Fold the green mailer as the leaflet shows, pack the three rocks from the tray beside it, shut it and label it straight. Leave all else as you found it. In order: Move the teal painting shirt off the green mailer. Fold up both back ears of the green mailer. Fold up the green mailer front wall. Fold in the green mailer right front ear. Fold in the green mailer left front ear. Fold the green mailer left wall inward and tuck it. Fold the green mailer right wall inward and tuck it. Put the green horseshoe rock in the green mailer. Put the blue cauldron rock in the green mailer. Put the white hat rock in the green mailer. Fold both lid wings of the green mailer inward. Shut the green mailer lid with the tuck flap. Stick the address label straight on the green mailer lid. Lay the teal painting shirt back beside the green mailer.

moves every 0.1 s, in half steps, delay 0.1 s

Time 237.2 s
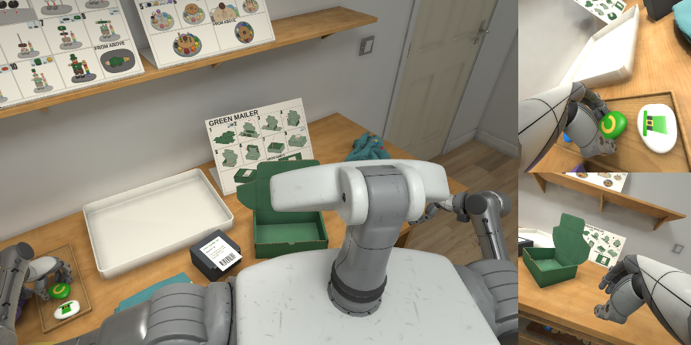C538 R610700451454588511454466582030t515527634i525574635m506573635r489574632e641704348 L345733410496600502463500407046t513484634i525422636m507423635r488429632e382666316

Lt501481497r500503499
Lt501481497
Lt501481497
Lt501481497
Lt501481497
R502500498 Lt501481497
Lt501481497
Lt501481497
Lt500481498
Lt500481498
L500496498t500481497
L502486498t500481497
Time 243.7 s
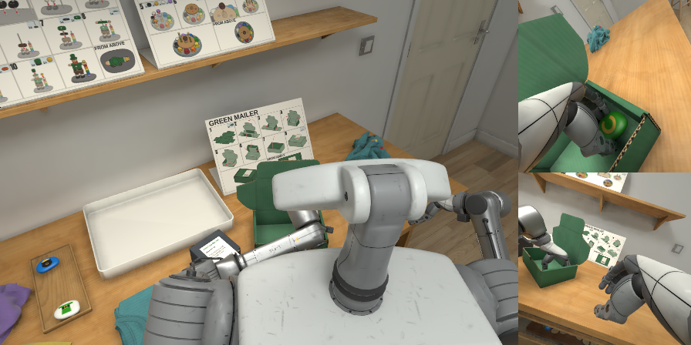C538 R610700451454588511454466582030t515527634i525574635m506573635r489574632e641704348 L537734461495600502468500405048t513486634i526421636m507422635r488430631e459696387

L498492498t499505499i500493499m500493500r500493500
L498488500t499506499i499489499m500489500r500488501
L498484498t499507500i499488500m500488501r500481501
L498476498t499504500m500491500r500483500
L497438492498500498500t500501500
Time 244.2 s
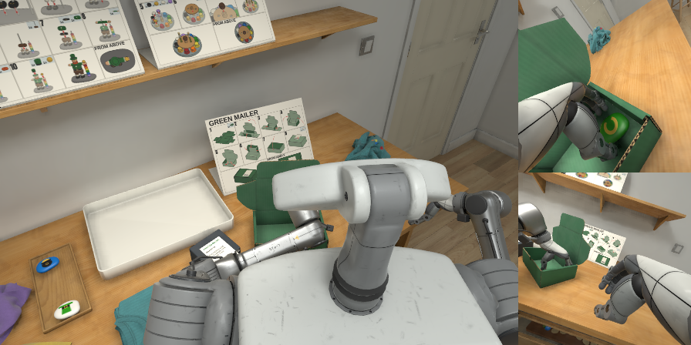C538 R610700451454588511454466582030t515527634i525574635m506573635r489574632e641704348 L537732461495600502468500405069t511493634i525408635m507409636r488413632e459696387

L493394485498500494500t500498500e486474525
L459388481499500492500
L417412478500500494500
L381450481500500496500
L365480484502500498500
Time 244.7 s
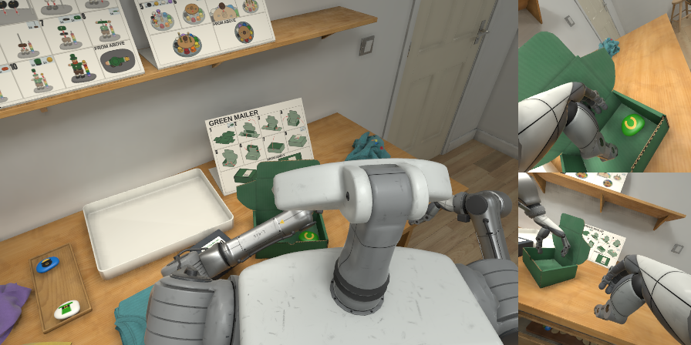C538 R610700451454588511454466582030t515527634i525574635m506573635r489574632e641704348 L526710458500600502468502405070t512492634i525406636m507406635r488406631e450692389

L359496485502500498500e386494445
R498498498 L357498485502500498500
L359498485504500498500
L359500485
L359500485502500500500
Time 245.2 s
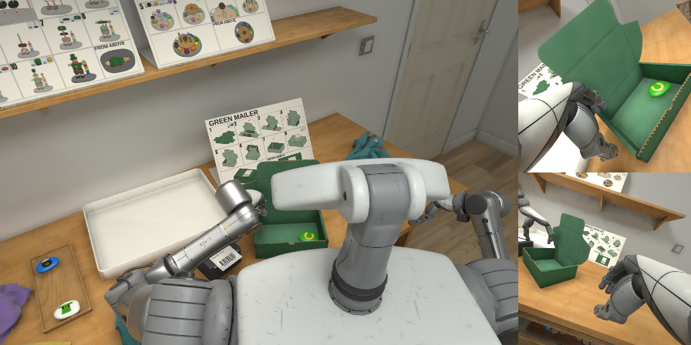C538 R610700451454588511454466582030t515527634i525574635m506573635r489574632e641704348 L489709454502600505467506406070t512492634i525406636m507406635r488406631e421691374

L359498485504498500500
L361498483504494498500
L361500479502488498500
L361502475498480500500
L364502472498472502500
